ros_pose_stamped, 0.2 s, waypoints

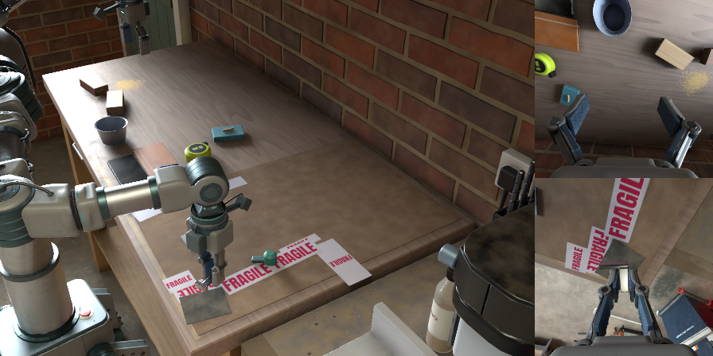R 214 -689 978, 0 1 -100, 30 -96 -1, 12. L 446 70 1137, 0 0 -100, 0 100 0, 96. Base. Camera -183 -1422 1760, 48 67 -56, 81 -59 -1
right_pose: {position: {x: 0.2145, y: -0.6892, z: 0.9782}, orientation: {x: -0.989, y: -0.150, z: 0.001, w: 0.007}}
right_gripper: {position: 0.0125}
left_pose: {position: {x: 0.4463, y: 0.0703, z: 1.1371}, orientation: {x: 0.000, y: -1.000, z: -0.001, w: 0.001}}
left_gripper: {position: 0.0960}
base: {forward: 0.0000, left: 0.0000, turn_left: 0.000}

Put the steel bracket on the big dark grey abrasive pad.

right_pose: {position: {x: 0.1993, y: -0.6930, z: 0.9542}, orientation: {x: -0.989, y: -0.149, z: 0.000, w: 0.000}}
right_gripper: {position: 0.0002}
left_pose: {position: {x: 0.4467, y: 0.0697, z: 1.1371}, orientation: {x: 0.000, y: -1.000, z: 0.000, w: 0.001}}
base: {forward: 0.0000, left: -0.0002, turn_left: 0.000}
